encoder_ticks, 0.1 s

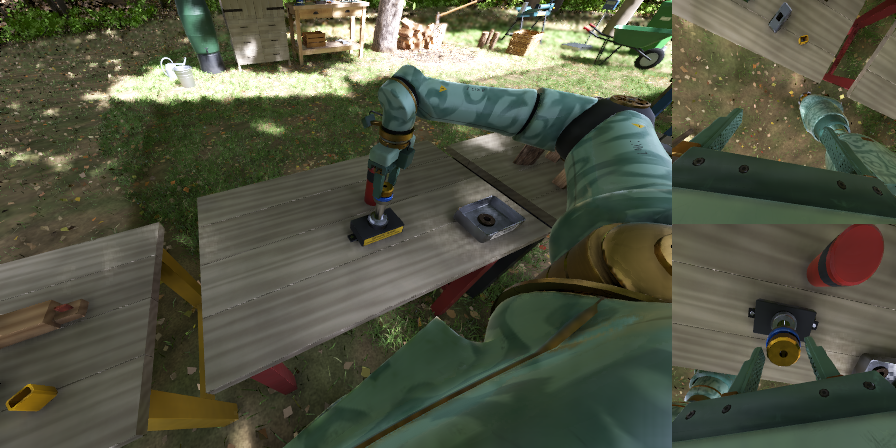R joints 98 74 -87 108 -126 111 164, 450 -395 170, -1 0 -100, 24 -97 0, 56. L joints 126 -8 64 96 -3 149 18, 332 482 446, 0 0 -100, 0 -100 0, 110. Torso joints 279. Base. Head -34 49. Camera 155 -44 531, 54 -37 -75, -56 -83 0
3158,2888,1058,3281,610,3313,3919,56,3484,1955,2781,3143,2013,3745,2253,110,279,0,0,2048,1657,2603

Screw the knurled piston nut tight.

3178,2888,1033,3283,617,3303,3716,56,3483,1955,2781,3143,2014,3745,2253,110,279,0,0,2048,1657,2603
